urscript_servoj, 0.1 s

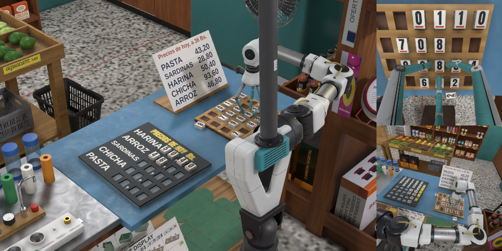R joints 85 80 -73 94 -92 95 -50, 492 -471 45, 0 0 -100, -46 -89 0, 40, tips 0 -26 199, 23 14 199, -23 13 199. Torso joints 254. Base. Camera -830 1106 1383, 60 -56 -57, -67 -74 1
servoj([1.4861, 1.4034, -1.2792, 1.6334, -1.6074, 1.6558, -0.8751])
rq_move(197)
set_thumb([0.000, -0.026, 0.199])
set_index([0.023, 0.014, 0.199])
set_middle([-0.023, 0.013, 0.199])
set_torso([0.254])
set_base([0.000, 0.000, 0.0000])

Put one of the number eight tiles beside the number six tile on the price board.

servoj([1.4645, 1.4027, -1.2883, 1.6340, -1.6128, 1.6261, -0.8739])
rq_move(194)
set_thumb([0.000, -0.027, 0.199])
set_index([0.024, 0.014, 0.199])
set_middle([-0.024, 0.013, 0.199])
set_base([0.000, 0.000, 0.0001])
